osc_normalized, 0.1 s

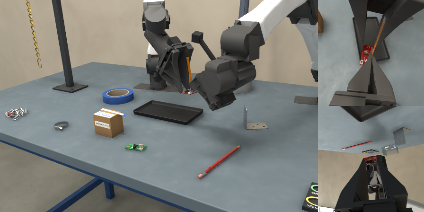R 347 -79 957, 36 72 -60, -89 45 0, 24. L 359 -47 975, -40 -72 -57, -88 47 1, 0. Camera 1168 252 1243, -84 -42 -36, -43 90 -6

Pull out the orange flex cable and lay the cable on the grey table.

[0.004, 0.003, 0.005, 0.005, -0.006, 0.002, 0.63, 0.004, 0.001, 0.007, 0.015, -0.002, 0.000, 1.00]
